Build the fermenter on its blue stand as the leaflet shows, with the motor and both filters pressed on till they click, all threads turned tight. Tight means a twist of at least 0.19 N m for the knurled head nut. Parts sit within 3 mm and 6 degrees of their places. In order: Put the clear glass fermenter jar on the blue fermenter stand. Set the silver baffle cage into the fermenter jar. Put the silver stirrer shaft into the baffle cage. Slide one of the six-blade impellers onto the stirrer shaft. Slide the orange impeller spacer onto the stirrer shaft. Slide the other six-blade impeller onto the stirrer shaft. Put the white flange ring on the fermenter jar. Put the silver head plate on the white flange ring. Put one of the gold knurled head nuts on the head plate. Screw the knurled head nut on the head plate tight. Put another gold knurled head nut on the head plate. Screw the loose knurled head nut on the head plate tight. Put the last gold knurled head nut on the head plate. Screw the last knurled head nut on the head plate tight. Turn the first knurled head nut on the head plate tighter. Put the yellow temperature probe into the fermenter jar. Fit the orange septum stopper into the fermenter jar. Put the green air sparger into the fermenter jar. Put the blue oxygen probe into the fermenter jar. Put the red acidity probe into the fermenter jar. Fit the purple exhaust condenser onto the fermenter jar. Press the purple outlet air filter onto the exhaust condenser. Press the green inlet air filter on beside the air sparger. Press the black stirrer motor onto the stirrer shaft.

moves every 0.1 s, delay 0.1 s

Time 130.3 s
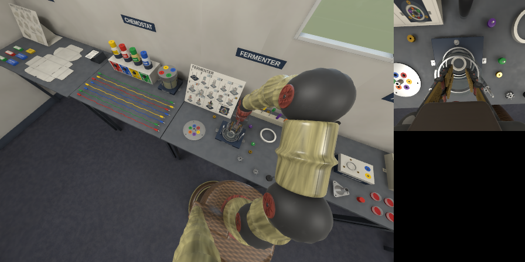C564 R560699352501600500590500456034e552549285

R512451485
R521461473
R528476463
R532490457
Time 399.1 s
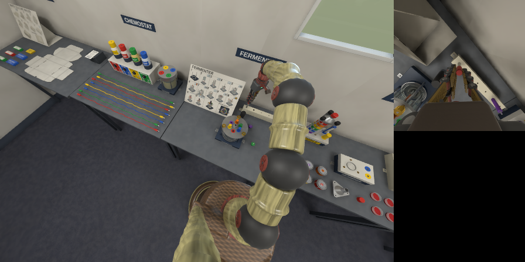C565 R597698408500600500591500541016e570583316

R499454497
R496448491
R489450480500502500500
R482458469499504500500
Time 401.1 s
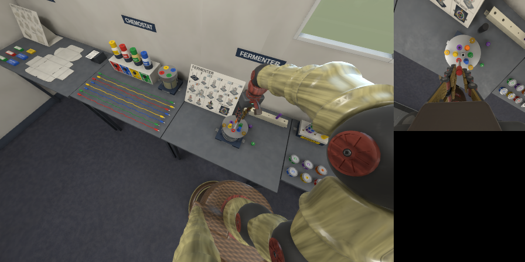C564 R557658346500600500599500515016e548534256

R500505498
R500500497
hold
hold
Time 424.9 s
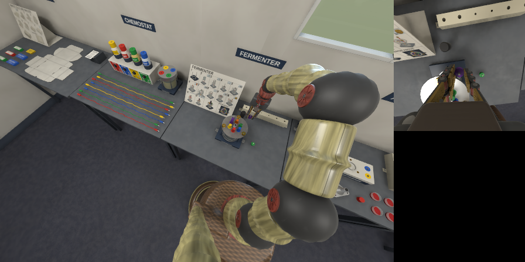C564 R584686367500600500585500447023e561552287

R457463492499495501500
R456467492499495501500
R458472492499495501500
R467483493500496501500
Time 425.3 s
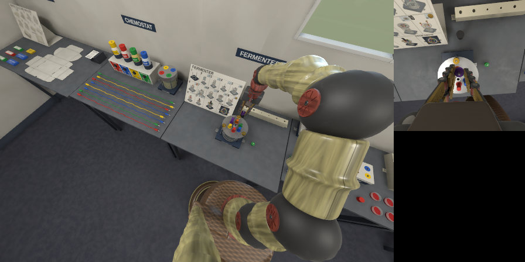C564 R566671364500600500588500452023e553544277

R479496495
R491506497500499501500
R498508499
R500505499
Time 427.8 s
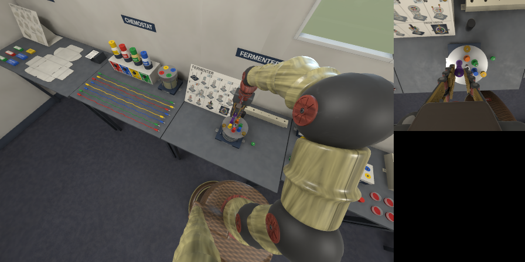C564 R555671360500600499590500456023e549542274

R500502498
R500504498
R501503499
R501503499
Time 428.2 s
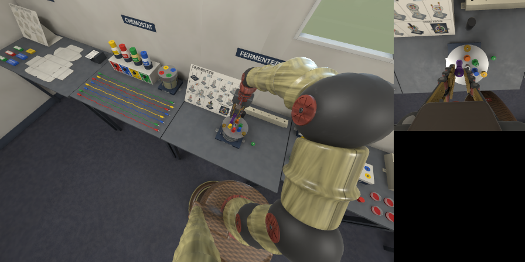C564 R555673360500600499590500456023e549543275

R501503499
R500504498
R500503498
R500504497
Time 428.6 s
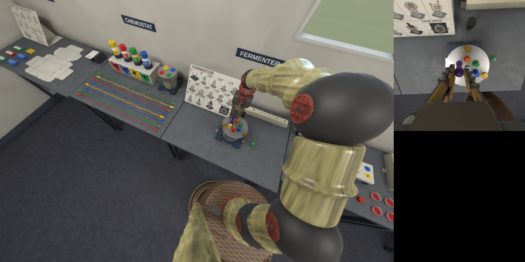C564 R555675360500600499590500456023e549544276

R501506497
R501508497
R500510497
R500512496
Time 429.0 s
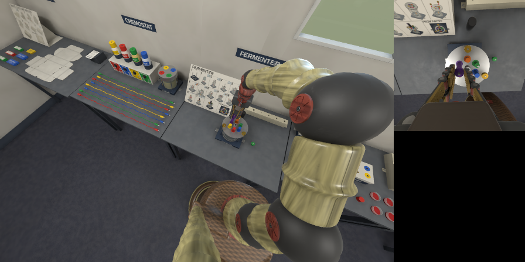C564 R555675361500600500590500456023e549544277

R500514495
R500516495
R500499499
hold
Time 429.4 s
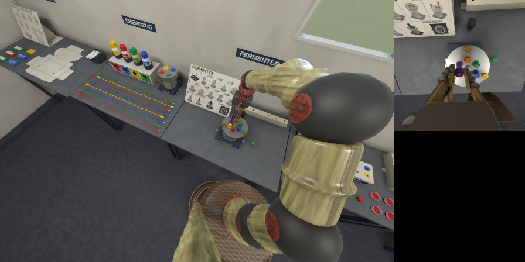C564 R555675361500600501590500456023e549544278

R501498499
hold
hold
hold
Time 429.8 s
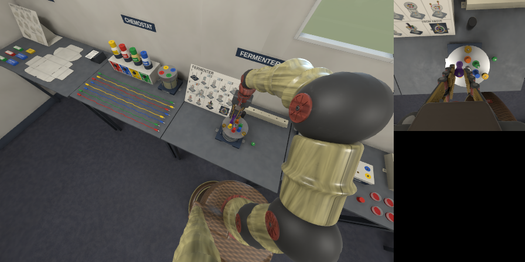C564 R555675360500600499590500456023e549544276

hold
R500497498499500500511
hold
hold
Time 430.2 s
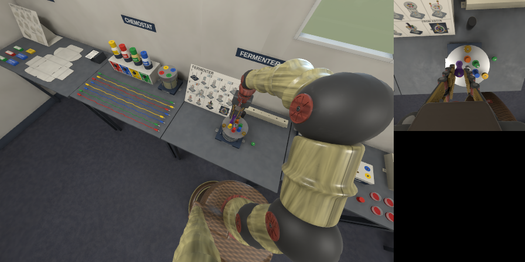C564 R555675360500600499590500456023e549544276

hold
hold
hold
R501494499
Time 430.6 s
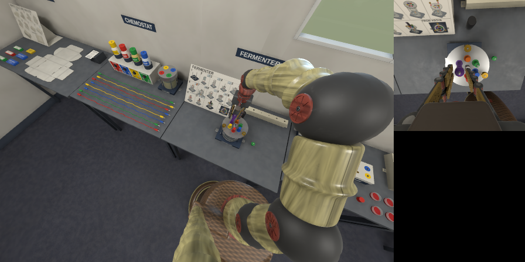C564 R555675360500600499590500456035e549544276

R501482498
R507474495501500500509
R521473487
R533484479
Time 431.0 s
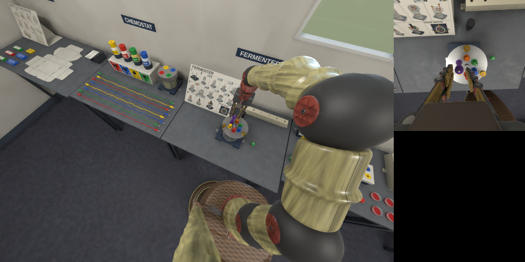C564 R556669359500600499590500456034e549541272

R540501476
R541517475500500500500
R539527476
R537529477
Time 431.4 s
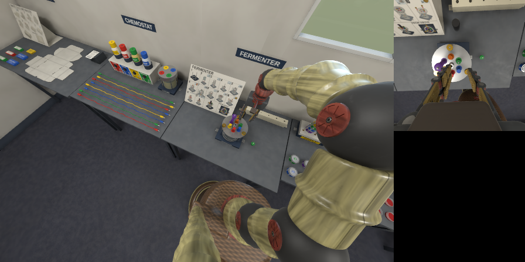C564 R571669350499600500590501456043e553539267

R537530476
R535531477
R530536480
R525542484
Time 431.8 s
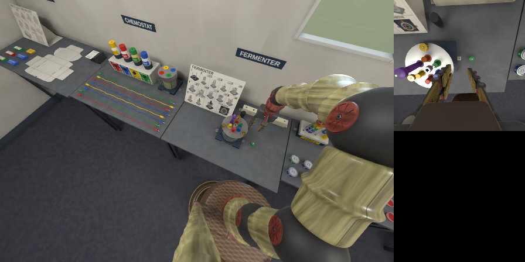C564 R586682341499600500590501456044e560542268

R519547488
R515547490
R513545491
R511537491
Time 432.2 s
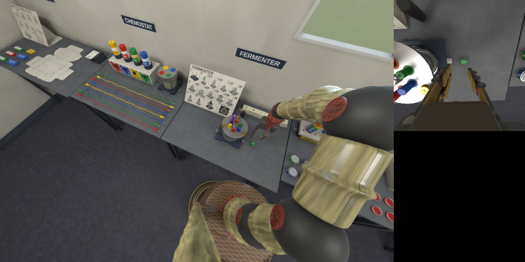C564 R595701336499600499590501456044e568551277

R507525494
R504513496
R502504498
R501501499
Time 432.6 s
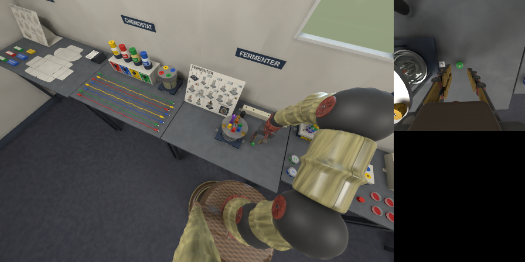C564 R598714333499600499590500456044e572557282

hold
R500499499
hold
hold
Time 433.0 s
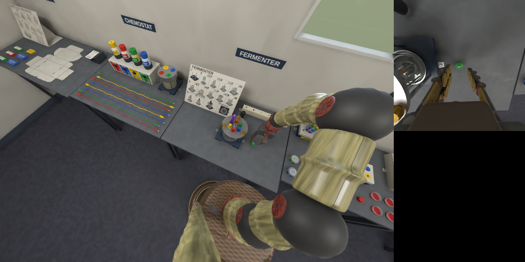C564 R598714333500600500590500456043e573557282

hold
R500510499
R500521500
R500524500
R501520500501500500500
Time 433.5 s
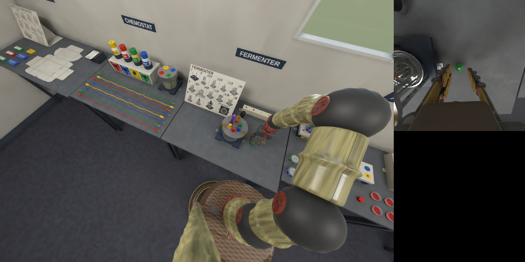C564 R598720334500600499590500456044e574561285

R500516499
R500514498
R500507499
R500502499
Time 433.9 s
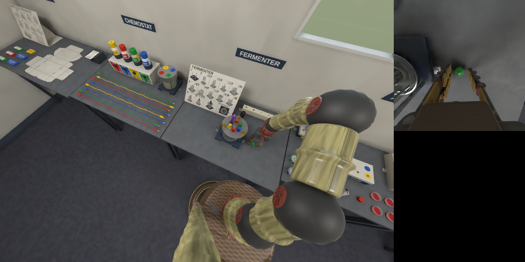C564 R598728333500600500590500456044e576566289

hold
R500498499500500500466
hold
R501499499
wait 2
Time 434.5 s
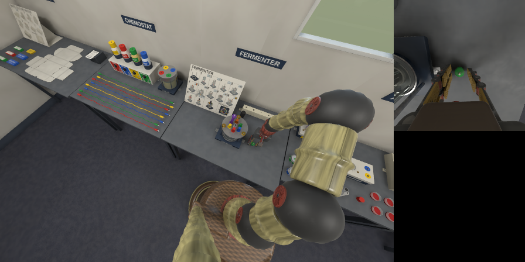C564 R599728334500600500590500456043e576566289

hold
hold
hold
hold
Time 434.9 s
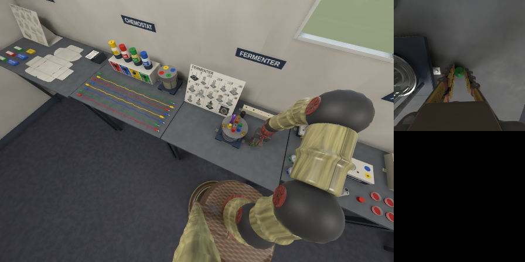C564 R599728334500600500590500456025e576567289

hold
hold
hold
hold
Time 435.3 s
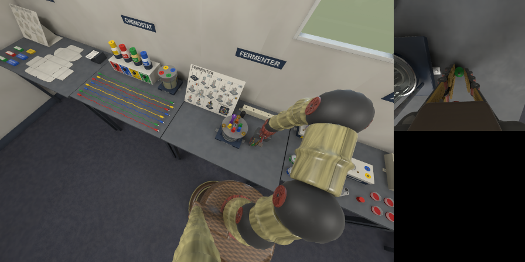C564 R599728334500600500590500456024e576567289

hold
R499486500
R497471501
R492457505
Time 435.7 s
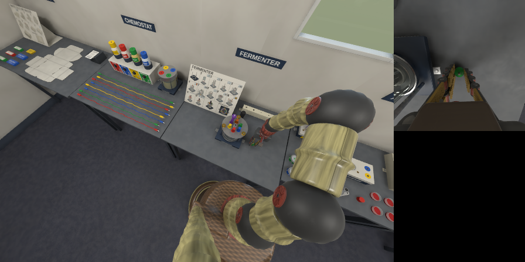C564 R598726333500600500590500456024e576565288

R487451507500500500500
R486446511
R485446511
R483448513
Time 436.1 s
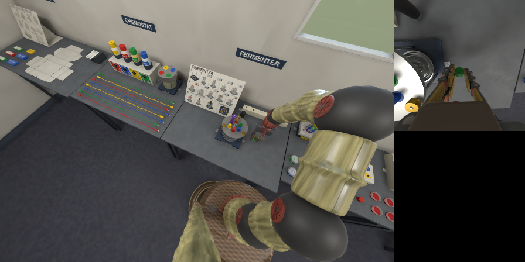C564 R593704338501600501590500456024e566550277

R481450515
R475455519
R470460523
R466466526
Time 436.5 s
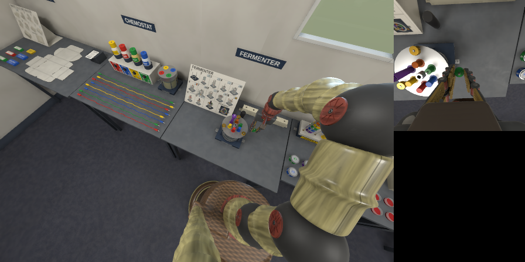C564 R585686344500600501590500456024e560545272

R465472526
R472486519
R483498513
R493507505
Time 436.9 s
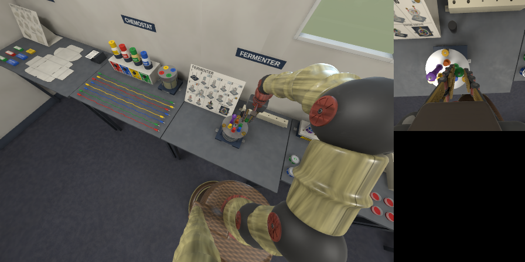C564 R572675354501600500590499456024e555542273

R498509500
R500506498
hold
hold
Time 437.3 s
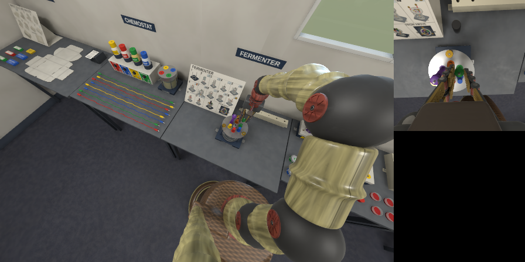C564 R570679356500600500590500456024e554544275

hold
R501499499
hold
hold
hold
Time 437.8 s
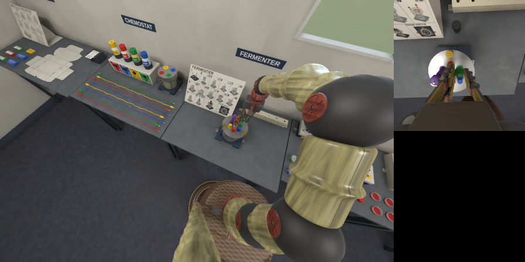C564 R570679356500600500590500456024e554544275

hold
R500498498
hold
R500498497
R500499496
R499499495
R499499495
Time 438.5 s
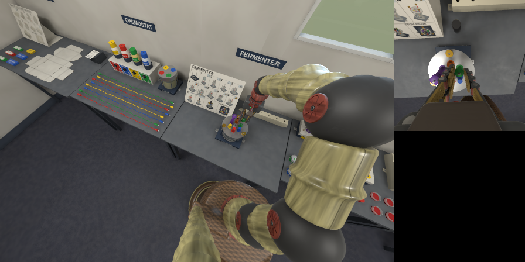C564 R570679355500600500590500456024e554544275

R499499495
R499500495499500500500
R499500495
R500500496
